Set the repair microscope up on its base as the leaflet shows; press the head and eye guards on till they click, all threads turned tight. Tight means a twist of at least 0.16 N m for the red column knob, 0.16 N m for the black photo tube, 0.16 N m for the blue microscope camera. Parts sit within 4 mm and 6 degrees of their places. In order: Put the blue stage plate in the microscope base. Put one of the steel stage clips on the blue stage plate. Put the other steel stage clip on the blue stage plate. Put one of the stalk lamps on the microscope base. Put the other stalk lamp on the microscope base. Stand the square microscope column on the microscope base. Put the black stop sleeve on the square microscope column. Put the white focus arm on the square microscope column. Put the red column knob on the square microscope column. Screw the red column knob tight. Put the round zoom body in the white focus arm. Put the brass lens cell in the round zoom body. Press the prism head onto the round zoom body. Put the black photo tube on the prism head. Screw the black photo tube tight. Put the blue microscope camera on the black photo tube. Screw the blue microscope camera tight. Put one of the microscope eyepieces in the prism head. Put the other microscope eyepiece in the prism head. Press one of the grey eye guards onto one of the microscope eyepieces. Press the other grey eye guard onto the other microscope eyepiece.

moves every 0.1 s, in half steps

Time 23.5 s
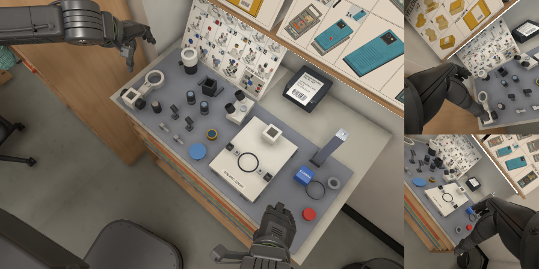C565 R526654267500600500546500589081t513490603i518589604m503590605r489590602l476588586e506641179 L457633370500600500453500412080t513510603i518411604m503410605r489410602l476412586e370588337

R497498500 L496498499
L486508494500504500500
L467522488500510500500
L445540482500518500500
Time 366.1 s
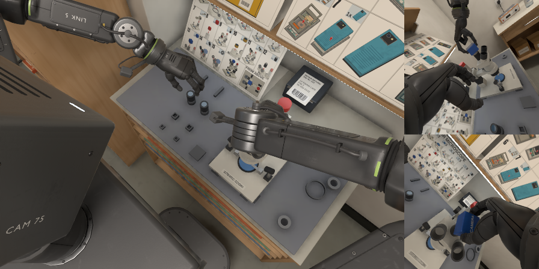C565 R528647325501600502555497583041t512513604i520564605m506569605r492534549l482533544e567570259 L485652355524597491410526534040t513487604i520434605m505435605r492466555l482467550e387585365

R500496496503634501500e366402617
R500496496502634499500e353410604
R501496494502636499500e376448585
R500496496503622501500r500501499l500501499
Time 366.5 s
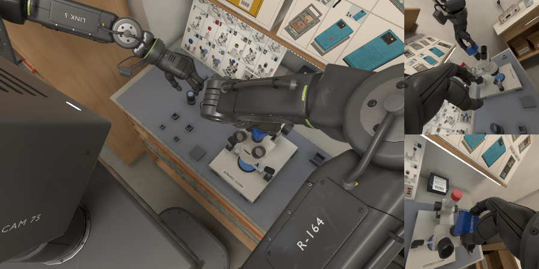C565 R529647325502600503599498511041t512513604i520564605m506568605r491534548l482534543e545556277 L484652355524597491410526534040t513488604i520434605m505435605r492466555l482467550e387585365

R500496496501584502500e456504536
R500496496500542500500
hold
Rt503521496i498490498r500501499
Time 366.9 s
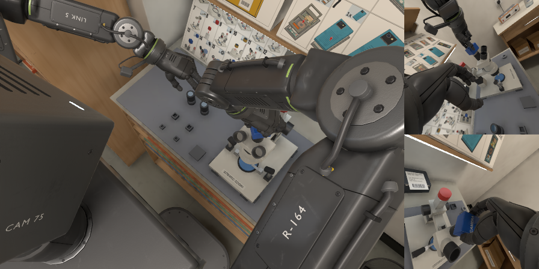C565 R529647325502600503599498484041t513512604i520564605m506568605r491535547l482535543e540556281 L485652355524597491410526534040t513487604i520434605m505435605r492466555l482467550e387584365

Rt502515498i499493499m499492499
hold
R500498496i499492499
Rm500492498
R500496493
hold
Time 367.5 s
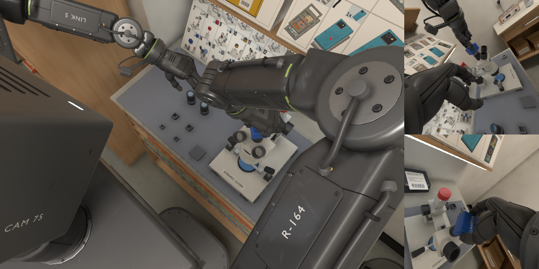C565 R529647324503600502599498484042t513512605i520564606m505568606r492536547l482535542e540556281 L485652355524597491410526534040t513487604i520434605m505435605r492466555l482467550e387585365

Rt500516497
Rt500518497i499491498m500491498
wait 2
Rt500512498i499494499m500494499
R500496496500496500500t500503500i500499500m500499500
R500496496500488500500t500499500i500501500m500501500
R500498496500478500500t500499500i500502500m500502500
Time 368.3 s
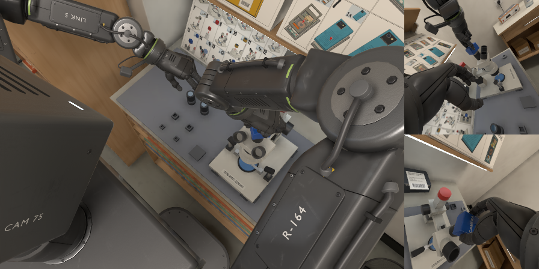C565 R529647324502600502599498487044t513511605i520565605m506569606r492536547l482535542e540555281 L485652355524597491410526534040t513487604i520434605m505435605r492466555l482467550e387585365

R500498496499466498500t500498500i500502500m500502500
R498498497499458498500t500497500i500502500m500503500e498482489
R499498498499450498500t500494500i500508500m500506500r500500501l500500501
R501498497499440498500t500491500i500512500m500509500r500498505l500498504
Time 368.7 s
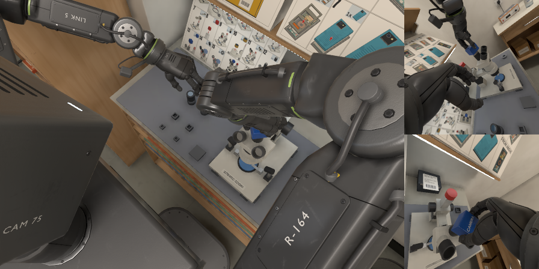C565 R528646324503600502600497509050t513508605i520568606m506572606r492536547l482535543e540553279 L485652355524597491410526534040t513488604i520434605m505435605r492466555l482467550e387584365

R501500497498416497500i500510500m500506500r500499504l500499503e538494463
R500500496496394498500t499495500r500498504l501498505e583522440
R500500496496380498500r500499504e611544418
R501498494498376497500r500499504l501499503
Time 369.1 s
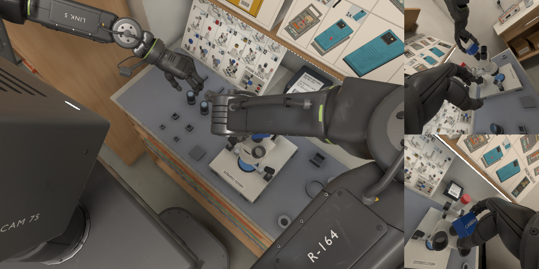C565 R528647324503600501579497561065t513500605i520578606m506578606r492534552l482533548e551555270 L484652355524597491410526534040t513488604i520434605m505435605r492466555l482467550e387584365

R501498495501374497500r500501503e594540400
R500498496499378498500r500500502l500500501e584546399
R500498496501412497500r500500501l500500501
hold
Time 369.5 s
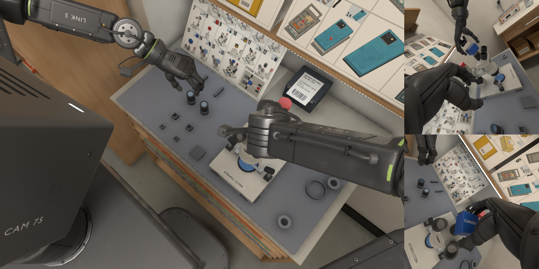C565 R528646324503600502529498596066t512500605i520578606m506578606r492534555l482533549e565561255 L485652355524597491410526534040t513487604i520434605m505435605r492466555l482467550e387585365

hold
hold
hold
hold
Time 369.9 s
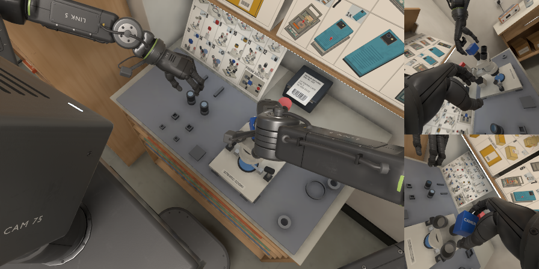C565 R529646324504600503516496599066t512500605i520578606m506578606r492534555l482533550e566562253 L484652355524597491410526534040t513487604i520434605m505435605r492466555l482467550e387585365

hold
Rt500502500i500498500m500498500
Rt500504500i500496500m500496500
hold
R499500498500502500500t500504500i500496500m500495500
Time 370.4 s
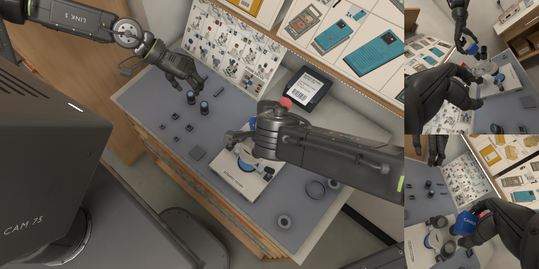C565 R529646324503600503516496599059t512503605i520575606m505575606r492534555l482533550e566562252 L485652355524597491410526534040t513487604i520434605m505435605r492466555l482467550e387585365

Rt500504500i500496500m500495500
R499498498500502500500t500504500i500496500m500495500
R500498496500504500500t500504500i500496500m500495500
R500498496500512500500t500504500i500496500m500500499
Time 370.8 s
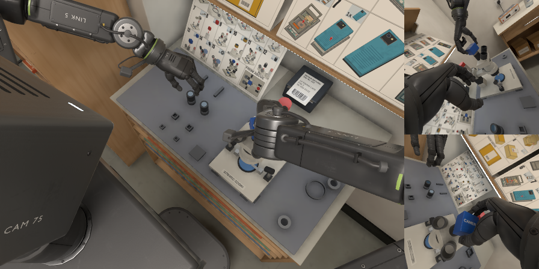C565 R529646324504600503518497598050t513508605i520570606m506571606r492534555l482533550e566562253 L485652355524597491410526534040t513487604i520434605m505435605r492466555l482467550e387585365

R500500496501546502500t500504500i500495500m500500499
R500500496502580503500t500504500i500495500
R500500496504592502500t500504500i500495500m499500500e474516565
R500498496504584502500t500504500i500500499e460496564
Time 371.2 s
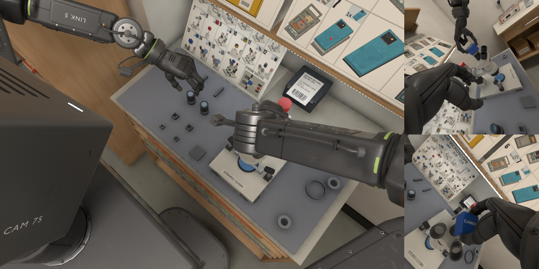C565 R529647324503600502551497586046t512511605i520566606m506572605r492534555l482533550e564564259 L485652355524597491410526534040t513487604i520434605m505435605r492466555l482467550e387585365

R500498496503572501500i500498500m499497500e446470561
R500498496503566501500t501513498i499493499m500492499r500500498l500501499e438460559
R501498497501566502500t503522495i499488498m500487497l501500498e436464556
R501498497501566502500t504524495i498487498m499486497r500500497e434466552
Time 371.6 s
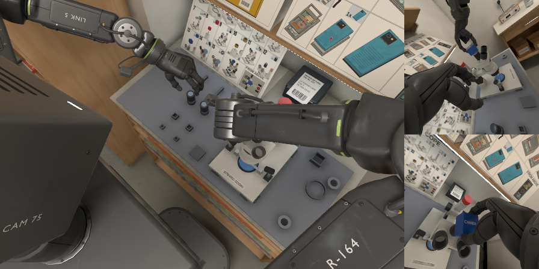C565 R528647324502600503581496558044t510513604i520565605m506572605r492534554l482533549e555559269 L484652355524597491410526534040t513488604i520434605m505435605r492466555l482467550e387584365

R500498496501566502500t505524495i498487498m499485497l501500498e429466548
R500498496502564499500t506524495i498487498r500500498l500500498e436474541
R500498496500496500500t508524495r500500498l500500498e505504497
Rr500500498l500500498
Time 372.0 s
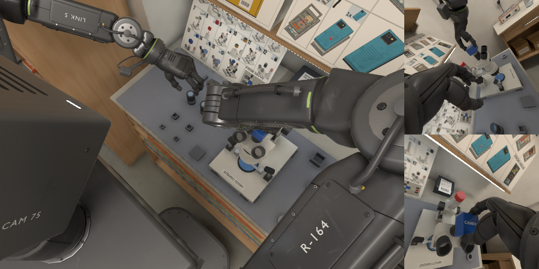C565 R528647325502600502593497537043t510513605i520564605m506571605r492533551l482533546e547555275 L484652356524597491410526534040t513488604i520434605m505435605r492466555l482467550e387585365

hold
Rt505525494r500500498l500501498
hold
hold
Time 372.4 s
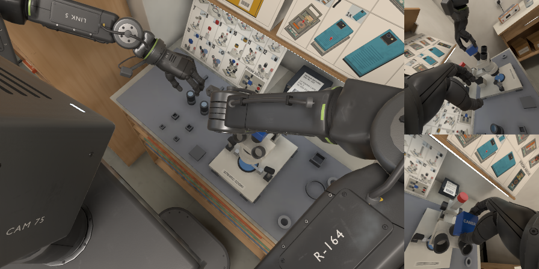C565 R528647324502600502590497543043t514512605i520565605m506570605r492533549l482534544e550557273 L485652355524597491410526534040t513488604i520434605m505435605r492466555l482467550e387585365

R499500498500506500500r500501499l500501499
R501500497500514500500
R500498496501516502500
R500498496
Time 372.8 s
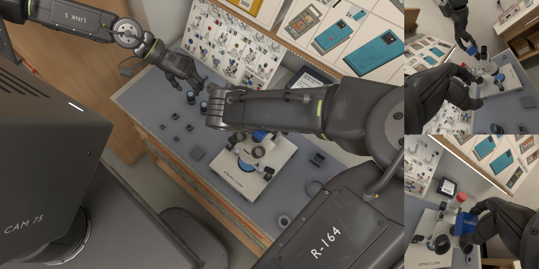C565 R528647324502600502592497538043t512512605i520565605m506571605r492534548l482535544e550557274 L485652355524597491410526534040t513487604i520434605m505435605r492466555l482467550e387585365

Rr500501499l500501499
hold
hold
R500498496500506500500e490494506
R500498496500510500500r499501499e485490509
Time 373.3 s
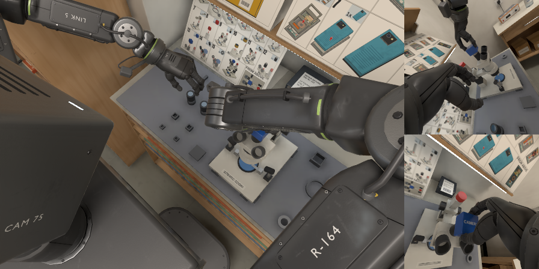C565 R528647324502600502593498536043t511513604i520565605m506571605r492535547l482536543e549557274 L485652355524597491410526534040t513488604i520434605m505435605r492466555l482467550e387585365

Re485492509
hold
Rt508525494m498486497
hold
hold
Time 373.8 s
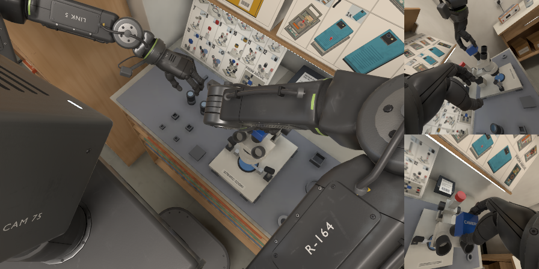C565 R528647325502600502594497534043t510513604i520565605m506571605r491536547l482536543e548556275 L485652355524597491410526534040t513487604i520434605m505435605r492466555l482467550e387584365

R501500494t505513498i499494499m499493499 L505520504502506503500t499505500i500494500m500494500e516508511
Rt499500500i500499500m500499500 L509544515504512507500e536524520
Rt500499500i500501500m500501500 L515574528505518511500e554538530
R501496497t500498500i500502500m500501500e501504502 L517594536507522515500e564554531
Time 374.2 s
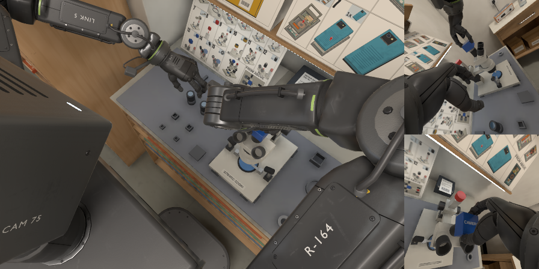C565 R528647324502600503594497533046t509511604i521566605m507573605r491536547l482536543e548556275 L486658358520598491411522540050t512492604i520429605m505429605r492466555l482467550e391587368

R500476496t501498500i500502500m500502500e496484493 L521608541508524516500e576560533
R501456494502500499500t501498500i500503500m500502500e490464480 L523618545509526515500
R507450484502490499500t501495500i499505500m499504500r500499503l500499503e497456464 L524620546509528515500
R517458473502474496500t502497500m499503500 L523618545511528514500
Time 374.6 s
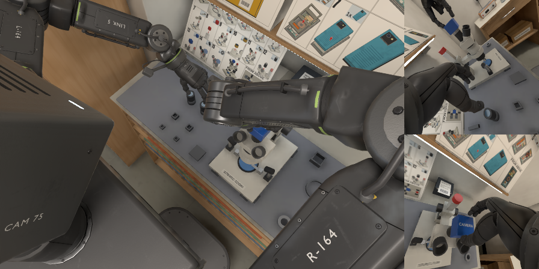C565 R529641324502600503594497534051t510508604i521569605m507576605r491536547l482535543e547551272 L489678366510599493417512554051t512492604i520429605m505429605r492466555l482467550e405597373

R532480457503454493500m499500500r500499506l500499503 L521606541513526513500
R547500443505438492500m499497500r500499504l501498504 L519592535512522512500
R554514432505426492500m499496500r500500503e586516384 L514572527511516510500
R556520426506420491500m500496500r500500502l500500502e608554352 L511552519509512506500
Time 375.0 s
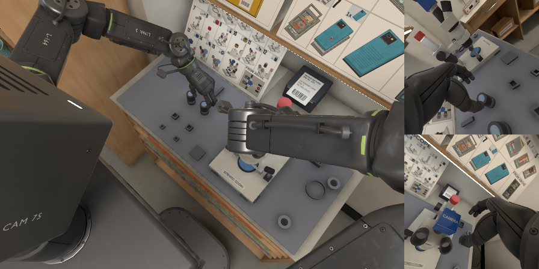C565 R536640316505600506578492562054t512506604i520572605m505575605r491534553l482533548e556549257 L492695373502600497424503565051t512492604i520429605m505429605r492466555l482467550e419607374

R556522423507418493500t501501500m500497500r500500502l500500501e614588315 L506530510
R556524423510418494500l500500502e598614285 L502512503504504502500
R557526425510418494500l500500501e566624270 L500502500
R557528425511420495500r500500501e524618279
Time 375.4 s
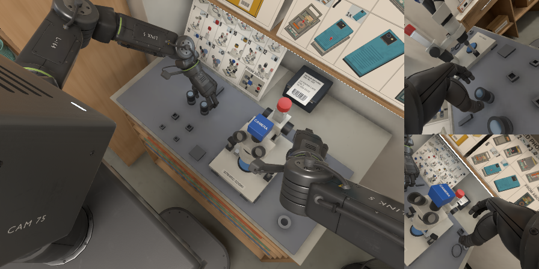C565 R544643306504599512545487589052t513507604i520572605m505572605r491534555l482533549e573565223 L493698375500600500427500568051t512492604i520429605m505429605r492466555l482467550e423609373

R553526433511428495500l501500500e495606311
R545522444511436498500e479592351
R541516452511444498500e471576391
R538514458509448499500e474560422
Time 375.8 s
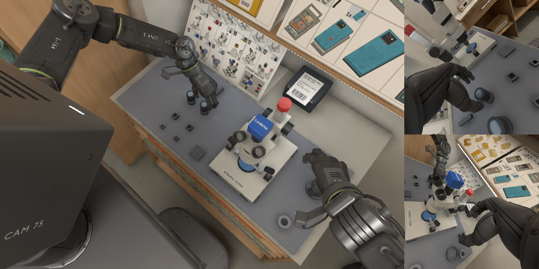C565 R553648293499598518501482598052t513507604i520572605m505572605r491534555l482533550e570582195 L493698374500600500427500568051t512492604i520429605m505429605r492466555l482467550e423609373

R538512463509452499500e477550444
R535512462510452501500
R534512463510454501500
R529510463508454502500
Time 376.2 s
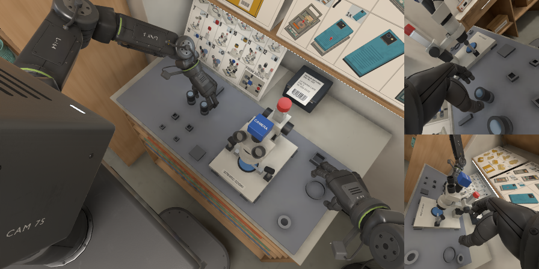C565 R560651287493597522474477594052t513507604i520572605m505572605r491534555l482533550e566590186 L493699375500600500427500568051t512492604i520429605m505429605r492466555l482467550e423609373

R521506473508464502500
hold
R503500493
hold
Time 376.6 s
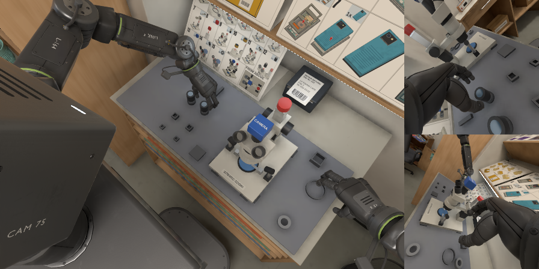C565 R563652284488596524460473588052t513507604i520572605m505572605r491534555l482533550e566591185 L493699375500600500427500568051t512492604i520429605m505429605r492466555l482467550e423609373

hold
hold
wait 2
R496498500
R494498501 L498500501
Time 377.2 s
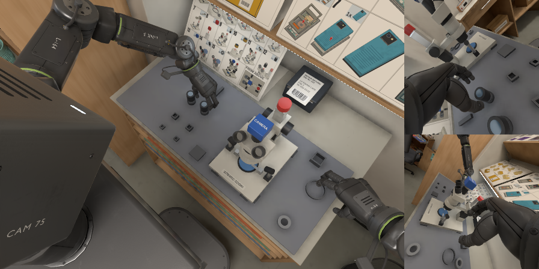C565 R563652284488596524460474588052t513507604i520572605m505572605r491534555l482533550e566592185 L493699375500600500427500568051t512492604i520429605m505429605r492466555l482467550e423609373

hold
R496500500
hold
hold
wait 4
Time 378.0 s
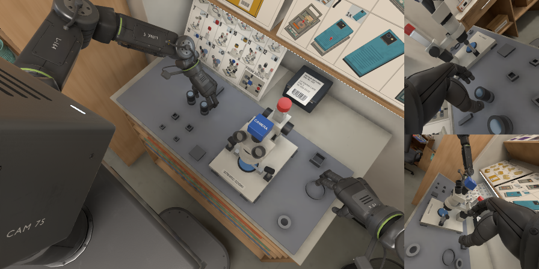C565 R562652284488596524460474588052t513507604i520572605m505572605r491534555l482533550e566591185 L493699375500600500427500568051t512492604i520429605m505429605r492466555l482467550e423609373

L497516499t500494500i500505500m500505500
L497534499
L496542498500498500500i500505500
L497538499t500495500i500505500m500505500
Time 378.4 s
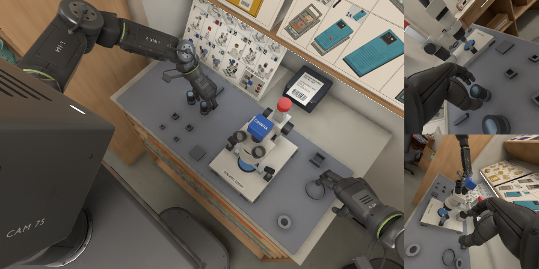C565 R562652284488596524460474588052t513507604i520572605m505572605r491534555l482533550e566591185 L493704375500600500426500568041t512487604i520434605m505433605r492466555l482467550e424612373

L497524499i500505500m500505500
Lt500496500i500505500m500505500
Li500505500m500505500
Lt500497500i500505500m500505500
